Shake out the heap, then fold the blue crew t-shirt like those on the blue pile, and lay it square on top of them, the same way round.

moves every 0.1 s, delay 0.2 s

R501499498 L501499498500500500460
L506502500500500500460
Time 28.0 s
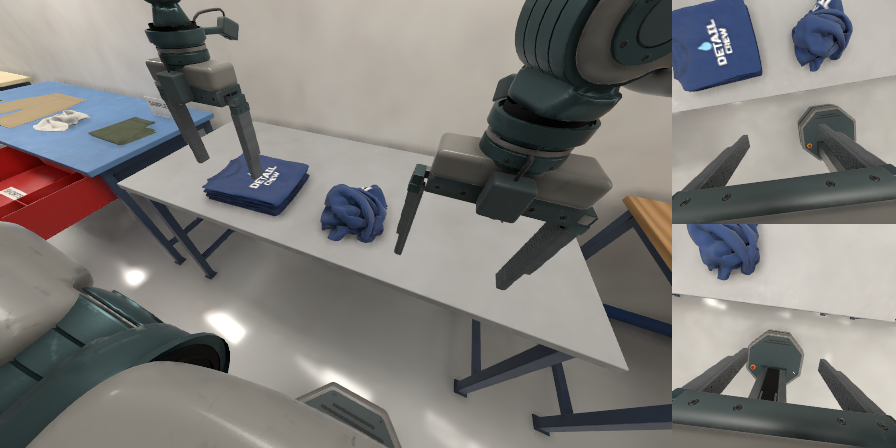C547 R540570296500600500591500459128e623515284 L446562348500600500591500459128e375487302 E524546

L515507503500500500460
L527515507500500500483
L538522511
L544528513
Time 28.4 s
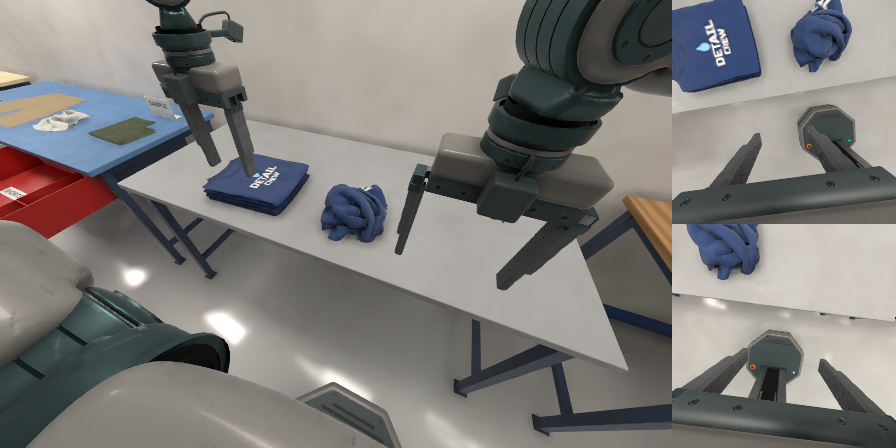C547 R541569296500600500591500459128e624515284 L450564349500600500591500459075e379485305 E524546

R500500499 L547532514e543496542
L547535514e541504546
L546538514e537515550
L545540513e536521550
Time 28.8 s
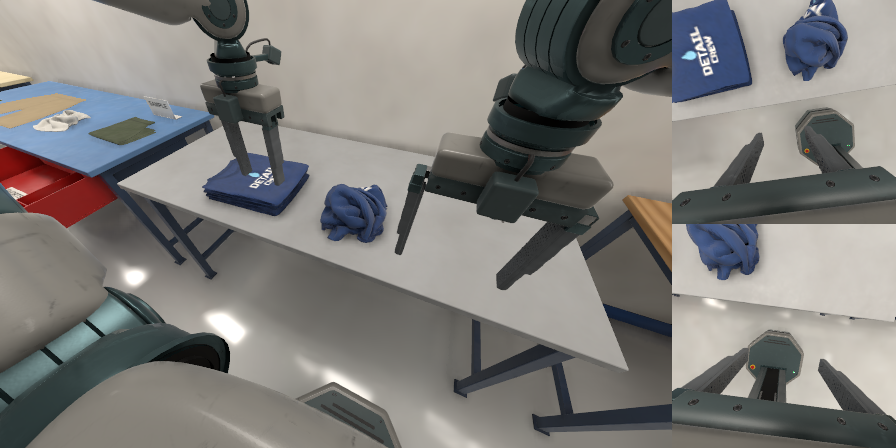C547 R540570296500600500591500459128e623515284 L464574354499600499591501459075e392481317 E524546

L543542513e534528550
L542543512e532534550
L540544512e532534546
L538546512e537529541
